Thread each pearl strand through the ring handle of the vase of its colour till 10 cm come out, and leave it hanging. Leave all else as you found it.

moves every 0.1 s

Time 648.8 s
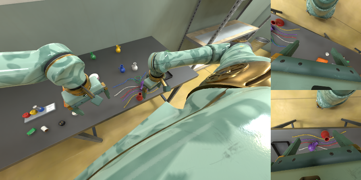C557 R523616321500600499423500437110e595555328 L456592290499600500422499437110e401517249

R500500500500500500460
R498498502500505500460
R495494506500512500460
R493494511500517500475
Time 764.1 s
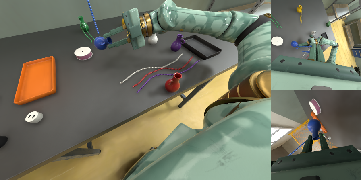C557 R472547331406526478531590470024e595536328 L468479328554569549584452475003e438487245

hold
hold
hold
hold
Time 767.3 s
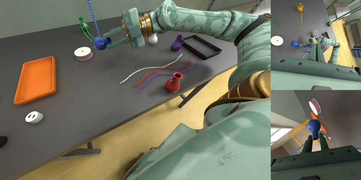C557 R472547331406526478532590470024e595536328 L468484329554569549584452475003e430491245

hold
hold
hold
hold
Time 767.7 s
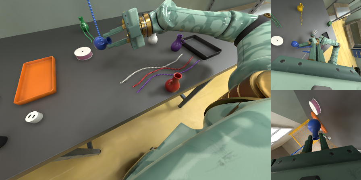C557 R472547331406526478532590470024e595536328 L468484329554569549584452475003e430491245

hold
hold
hold
hold
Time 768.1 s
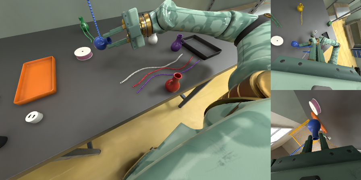C557 R472547331406526478532590470024e595536328 L468484329554569549584452475003e430491245

hold
hold
hold
hold
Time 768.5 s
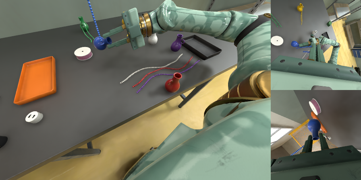C557 R472547331406526478532590470024e595536328 L468484329554569549584452475003e430491245

hold
hold
hold
hold
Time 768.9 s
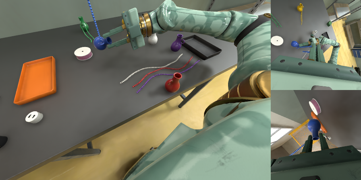C557 R472547331406526478532590470024e595536328 L468484329554569549584452475003e430491245

hold
hold
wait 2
R500499500 L501502499
R500499501 L501505498
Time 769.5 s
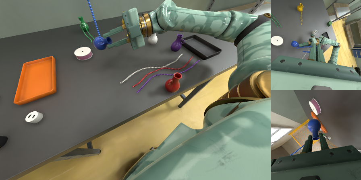C557 R472547331406526478532590470024e595536328 L468485329554569549584452475003e430491245

L500506499
L500505499
L501504499
L501504499
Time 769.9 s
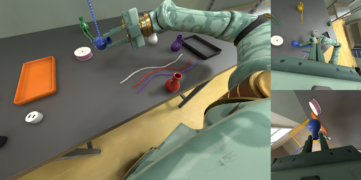C557 R471547332406526478532590470024e595536328 L468487328554569549584452475003e427493245

L500507499
L500512499
L500520499
L500528499
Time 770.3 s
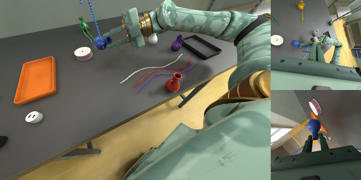C557 R471547332406526478532590470024e595536328 L468493329553569549584452475003e422497245

L500538498e476529501
L500545498e476534502
L500549497e476536499
L499550495e477535496
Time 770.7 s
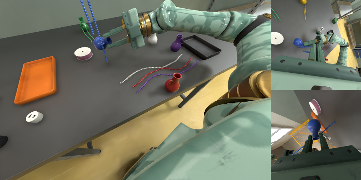C557 R471547332406526478532590470024e595536328 L468512328553569549584452475003e412511245

L496545487e476533491
L493541477
L491534470
L491529469
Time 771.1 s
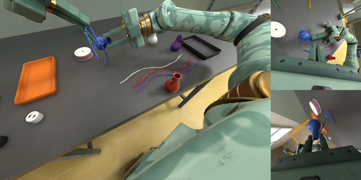C557 R471547332406526478532590470024e595536328 L465530320553568550584452475003e401524239

L493522475
L496517483
L498510492
hold
